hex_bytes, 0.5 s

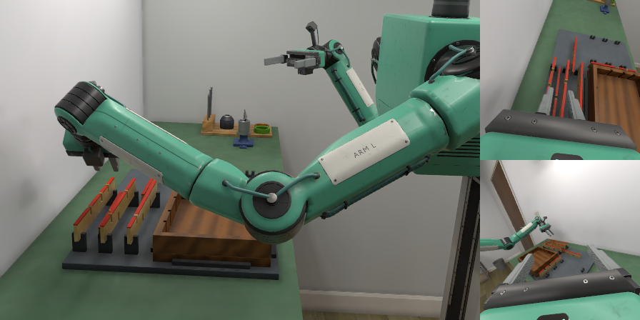R 129 186 1565, -75 7 -66, -66 5 75, 110. L -262 347 1068, 1 71 71, 100 0 -1, 27. Base. Camera 510, 1 29 96, 100 -4 0

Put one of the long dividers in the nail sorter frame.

7FE8037FC80080080000070D6B09AB7CB6B2824C03800800800
